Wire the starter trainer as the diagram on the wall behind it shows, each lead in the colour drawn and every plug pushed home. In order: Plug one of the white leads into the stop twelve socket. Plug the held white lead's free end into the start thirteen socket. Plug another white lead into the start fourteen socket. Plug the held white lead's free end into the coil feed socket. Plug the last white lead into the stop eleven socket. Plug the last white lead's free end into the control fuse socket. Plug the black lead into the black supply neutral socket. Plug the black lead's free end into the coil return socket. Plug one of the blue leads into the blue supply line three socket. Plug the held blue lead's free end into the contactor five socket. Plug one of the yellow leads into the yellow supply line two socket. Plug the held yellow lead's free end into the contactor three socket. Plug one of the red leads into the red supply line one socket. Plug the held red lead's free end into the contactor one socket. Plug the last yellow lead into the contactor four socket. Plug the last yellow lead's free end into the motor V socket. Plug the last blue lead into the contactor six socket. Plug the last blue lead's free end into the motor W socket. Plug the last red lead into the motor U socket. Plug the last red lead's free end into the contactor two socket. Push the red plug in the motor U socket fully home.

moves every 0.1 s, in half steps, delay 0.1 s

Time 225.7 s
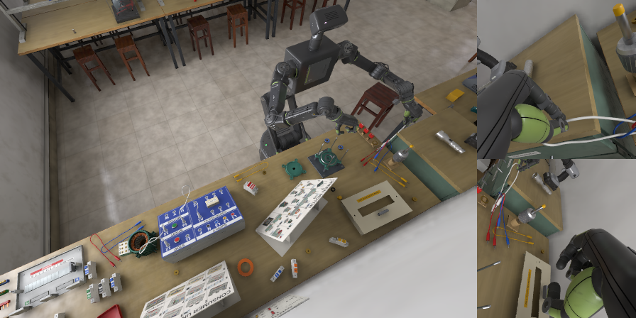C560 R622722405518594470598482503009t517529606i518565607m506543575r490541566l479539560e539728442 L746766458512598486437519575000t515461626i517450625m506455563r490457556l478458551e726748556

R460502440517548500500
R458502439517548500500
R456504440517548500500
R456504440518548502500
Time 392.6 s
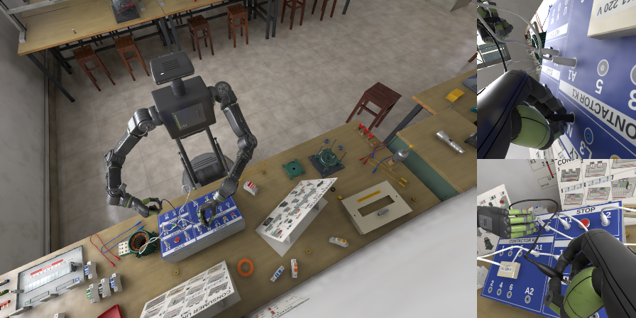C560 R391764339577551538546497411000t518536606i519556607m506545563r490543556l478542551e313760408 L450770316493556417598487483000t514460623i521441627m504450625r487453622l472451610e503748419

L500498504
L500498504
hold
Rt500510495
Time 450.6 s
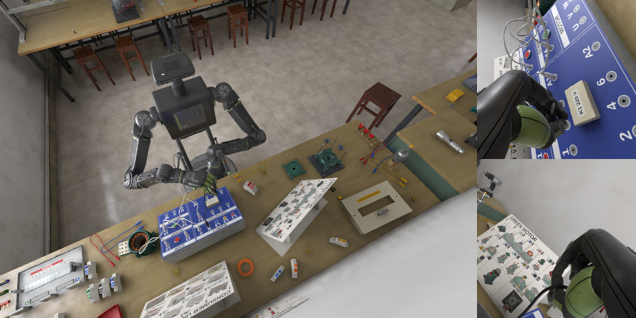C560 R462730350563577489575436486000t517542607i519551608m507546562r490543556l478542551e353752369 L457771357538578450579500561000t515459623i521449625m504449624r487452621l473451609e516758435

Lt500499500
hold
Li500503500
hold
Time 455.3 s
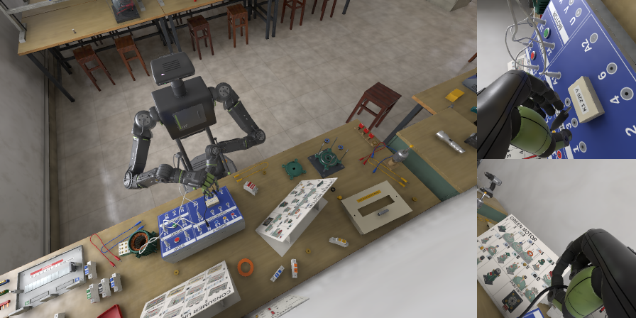C560 R462729350563577489575436486000t517542607i519551608m507546562r490543556l478542551e353752369 L457771357549559435580500560028t515475624i521432625m504432625r488431621l473429609e516762440

L498504505471502479500
L498504505471502481500
L500502504482502487500
hold
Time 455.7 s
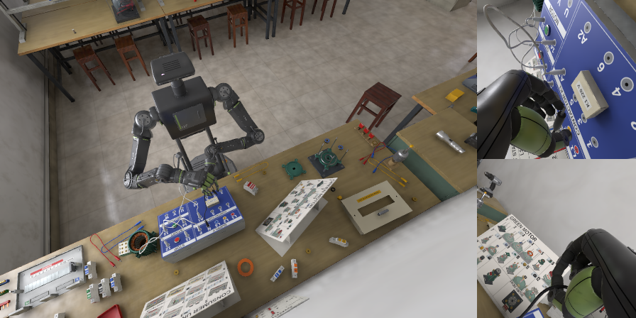C560 R462730350563577489575436486000t517542607i519551608m507546562r490543556l478542551e353752369 L457772357554537425581500559028t515474624i521432625m504432625r488431621l473429609e515766444

L501498502
hold
hold
hold
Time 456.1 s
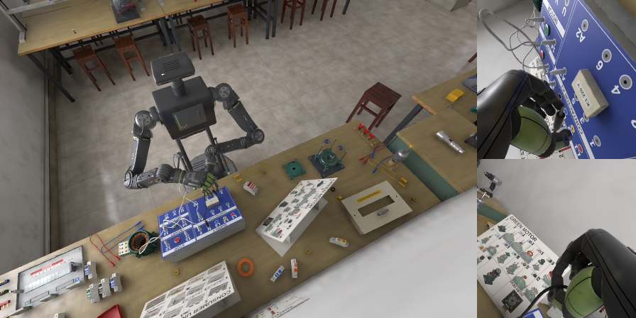C560 R462730350563577489575436486000t517542607i519551608m507546562r490543556l478542551e353752369 L457772357555536424581500558028t515475624i521432625m504432625r488431621l473429609e515766444

L501498502498500501500
hold
hold
hold
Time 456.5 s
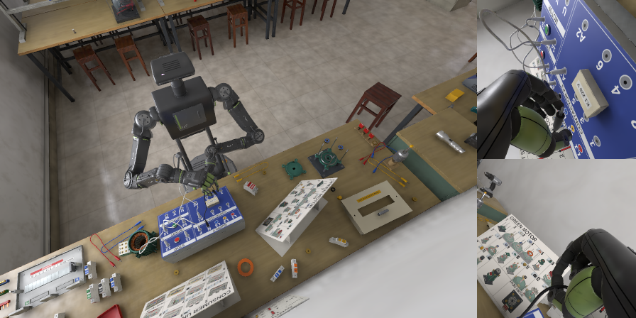C560 R462729350563577489575436486000t517542607i519551608m507546562r490543556l478542551e353752369 L457772357554535424581500558028t515475624i521432625m504432625r488431621l473429609e515766444

hold
hold
hold
hold
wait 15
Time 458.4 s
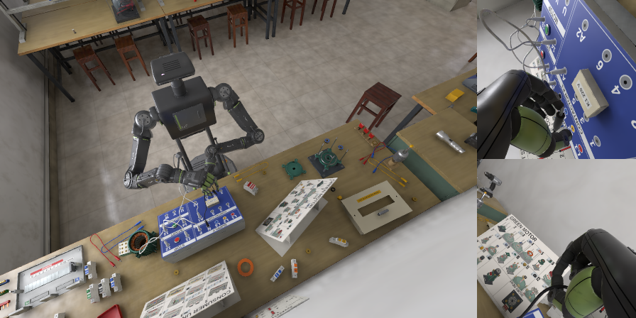C560 R462730350563577489575436486000t517542607i519551608m507546562r490543556l478542551e353752369 L457772357554535424581500558028t515474624i521432625m504432625r488431621l473429609e515766444

hold
hold
hold
hold
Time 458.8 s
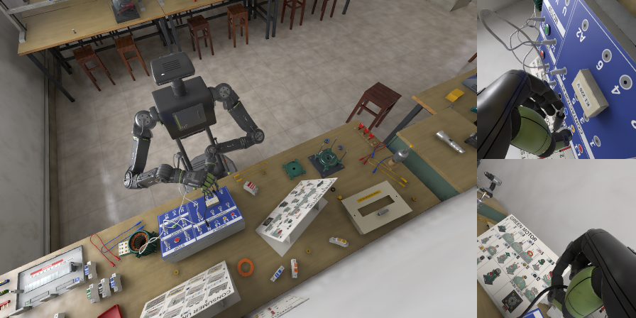C560 R462730350563577489575436486000t517542607i519551608m507546562r490543556l478542551e353752369 L457772357554535424581500558028t515475624i521432625m504432625r488431621l473429609e515766444

hold
hold
hold
hold
L500496504
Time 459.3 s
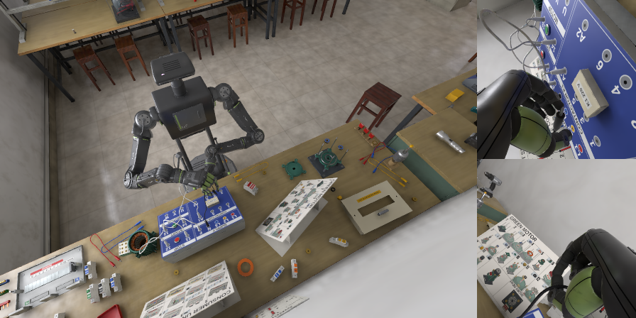C560 R462730350563577489575436486000t517542607i519551608m507546562r490543556l478542551e353752369 L457772357554535424581500558028t515474624i521432625m504432625r488431621l473429609e515766444

Lt500494500i500504500m500505500r500505500l500505500
hold
Li500504500m500505500l500505500
Lt500495500i500504500m500505500r500505500l500505500
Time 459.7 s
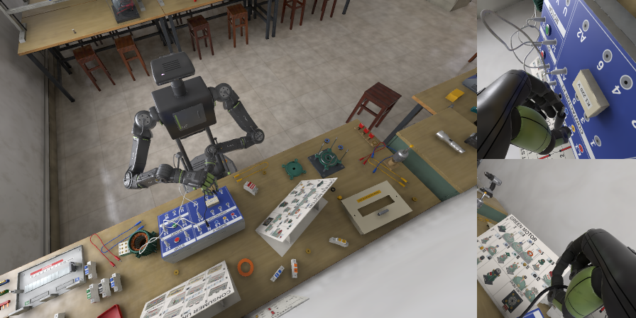C560 R462729350563577489575436486000t517542607i519551608m507546562r490543556l478542551e353752369 L457772357554535424581500558018t515469625i521436625m504436625r488436621l473434609e515766444

Lt500496500i500504500m500505500l500505500
Lt500495500i500505500m500505500r500505500l500505500
Lt500495500i500505500m500505500r500505500l500505500
Lt500495500i500505500m500505500r500505500l500505500
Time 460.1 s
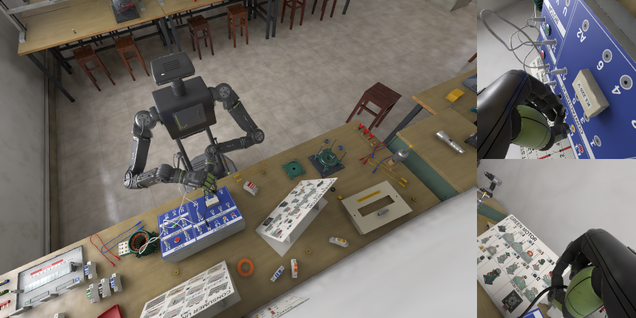C560 R462730350563577489575436486000t517542607i519551608m507546562r490543556l478542551e353752369 L457772357554535424581500558008t515464625i521441625m504442625r488441622l473440609e515766444

Lt499500500i500505500m500500499r500505500l500505500
Lt500496498i500502499m500501499r500505500l500504500
Lt501488496i500504498m500503499
Lt502482493i499505497m500505498
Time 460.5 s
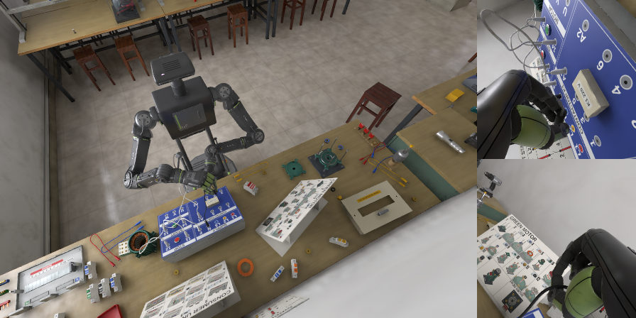C560 R462730350563577489575436486000t517542607i519551608m507546562r490543556l478542551e353752369 L457772357554535424581500558006t515463624i521443625m504442625r488447622l473446609e515766444

Lt502482493i499507497m501506497
Lt501484494i499508497
Lt500486495i500509497m501507497
Lt499492498i500506498m500506498
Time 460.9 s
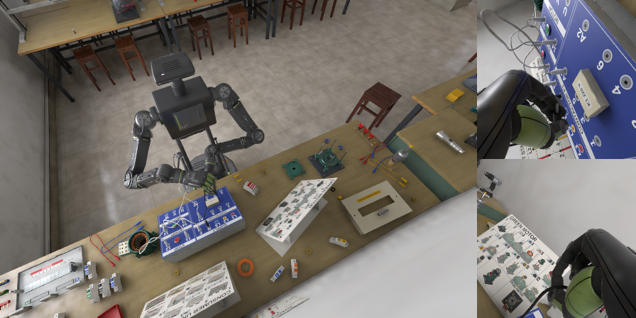C560 R462730350563577489575436486000t517542607i519551608m507546562r490543556l478542551e353752369 L457772357554535424581500558003t516460623i521443625m504442625r488448622l473446609e515766444

hold
hold
Lt500490497
hold
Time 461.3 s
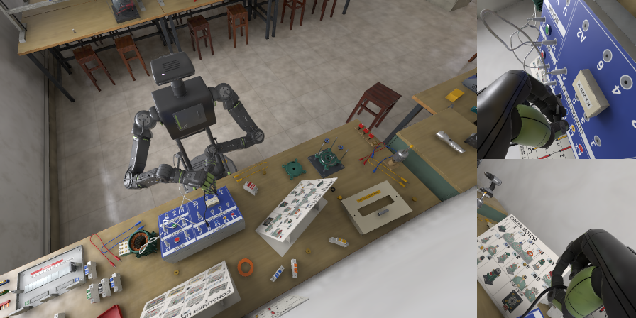C560 R462730350563577489575436486000t517542607i519551608m507546562r490543556l478542551e353752369 L457772357554535424581500558003t516461624i521443625m504443625r488448622l473446609e515766444

hold
hold
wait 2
L506490511513502495500
L511482517524506491500
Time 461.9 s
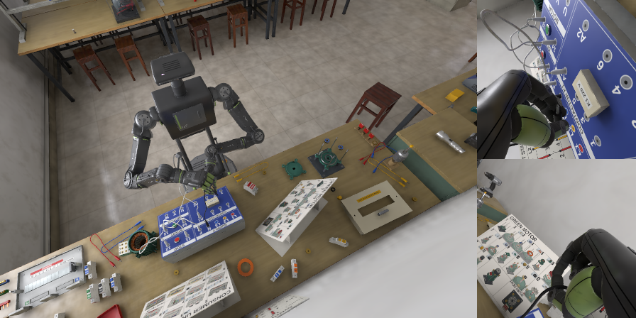C560 R462730350563577489575436486000t517542607i519551608m507546562r490543556l478542551e353752369 L457771358555537425582497558003t516461624i521443625m504443625r488448622l473446609e516765443

L514478520530508489500t499490496
L515478522530508489500t499488495i499507498m501506497
L516478524528512489500t499486495m501507497
L516478524527514492500t499486495
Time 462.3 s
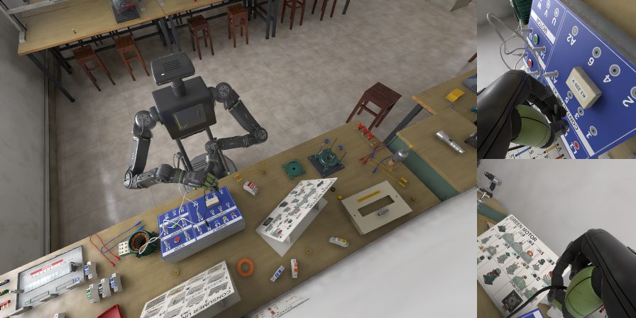C560 R462729350563577489575436486000t517542607i519551608m507546562r490543556l478542551e353752369 L460767363553549430584479549002t516460624i521444625m504443625r488448622l473446609e520756438

L516478524528516494500i500507497
L517478523526518496500t498489496i500506498
L518478525523520500500t499488495i500507497
L518476525522522500500t498488495i500503499m500509496
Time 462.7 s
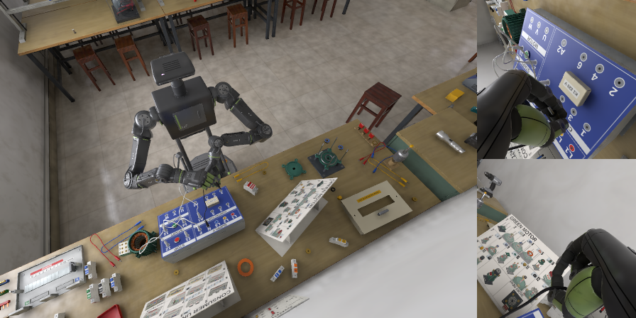C560 R462729350563577489575436486000t517542607i519551608m507546562r490543556l478542551e353752369 L463763368545560434589469532000t517459623i521447624m504442626r488448622l473446609e526747437

L518476525520524503500m500510495l500501500
L518478525517526506500
L519478527514528508500
L521478526510528509500
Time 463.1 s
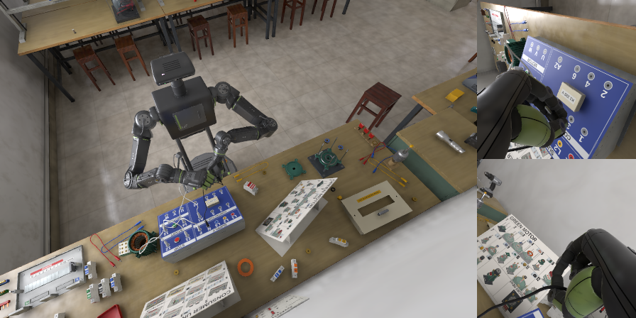C560 R462729350563577489575436486000t517542607i519551608m507546562r490543556l478542551e353752369 L466759373530570435595469510000t517458623i521447624m503442626r488448622l473447609e533740443

L520478525507528512500
L520478525505528513500
L518480525501528515500t497490496m502511495
L518480525497528514500
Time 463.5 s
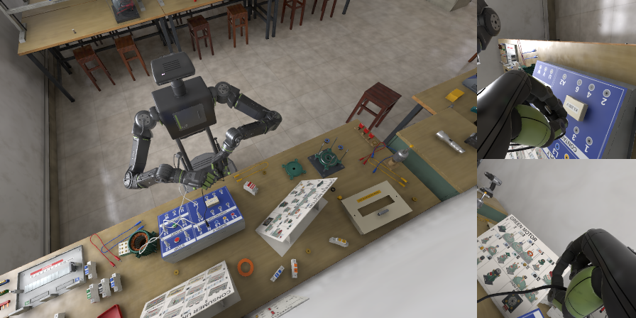C560 R462729350563577489575436486000t517542607i519551608m507546562r490543556l478542551e353752369 L469755378509574433597478488000t517458623i521447624m503442626r488448622l473447609e539738452

L518482525493526515500
L517482523491524516500
L517482523489524517500
L517484523487524518500
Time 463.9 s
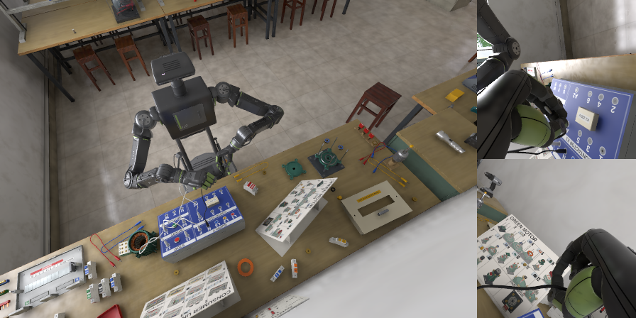C560 R462729350563577489575436486000t517542607i519551608m507546562r490543556l478542551e353752369 L473751383487569429595488471000t517458623i521447624m504442626r488448622l473447609e543739463

L517486521485522516500
L516486520483520517500t496490496m501512494
L514484520480518516500
L514486520479518517500
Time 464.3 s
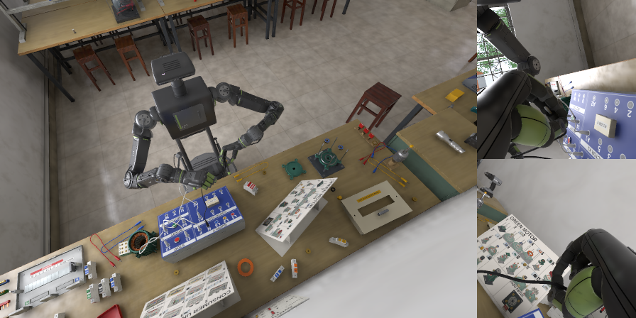C560 R462729350563577489575436486000t517542607i519551608m507546562r490543556l478542551e353752369 L475748387467557425590495457000t517458623i521447624m504442626r488448622l473447609e544741473

L514488520479516517500
Rt502506497i501495497m500500499r500501499l500500499 L513488518477516517500
Rt501502498i500499498m500499501r499500500l501500500 L513488518476514516500e496512536
Rt502506496i502494496m500499503r500499502l501499502 L512490519474512516500t495491497i499502500e496510534
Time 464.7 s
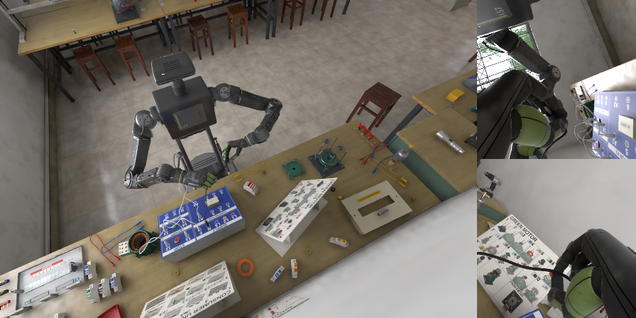C560 R462729350563577489575436486000t517541607i519552608m507545562r490543556l478542551e353752369 L478745391452538421585498447000t517458623i521447624m504442626r488448622l473447609e543744482

Rt502509494i502491494r500499502l501499502e495494498 L511490517474512516500e492520529
Ri501490495m500500501r500500501l500500501 L510490515476512516500e484532521
Rm500500499r500501499l500501499 L506492511485506510500e486524509
Rt502509496m500500498r500501498 L500496504494502502500
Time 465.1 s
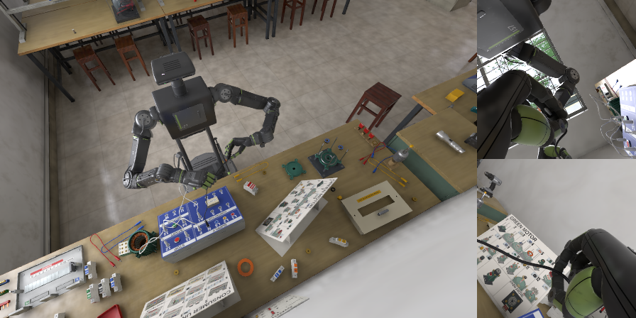C560 R462729350563577488575436486000t516541606i520550608m507545564r490543557l478542552e353751369 L480743395443520420581498441000t516459624i521448624m504442626r488448622l473447609e541749487

Rl500500499
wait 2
Rt503509495
L496500501
hold
